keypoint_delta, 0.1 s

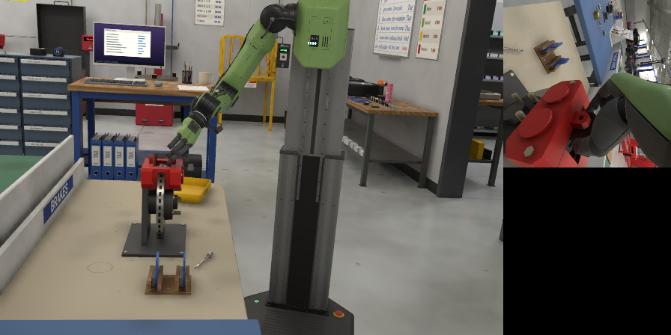R -230 398 1577, -64 76 -7, 11 0 -99, 27, tips 15 18 124, 15 75 125, 6 44 71, -10 40 63. Base. Camera 679, 2 25 97, 100 -6 0

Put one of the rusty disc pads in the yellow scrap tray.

R501485500499498485495498515t501519496i502481496m500500498r500500498 B500500500
